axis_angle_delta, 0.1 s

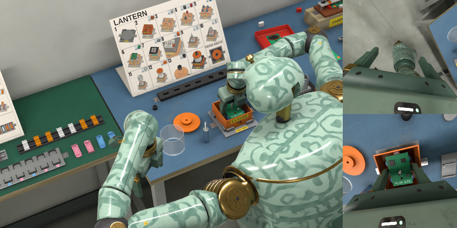R 475 -191 54, 21 -8 -97, -32 -95 0, 65. L 350 299 217, 0 0 -100, 32 -95 0, 110. Base. Camera -481 890 1471, 54 -46 -71, -69 -72 -7

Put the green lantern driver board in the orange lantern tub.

right position: 0.0 0.0 0.2; gripper: 6.6
left position: 0.0 0.0 0.0
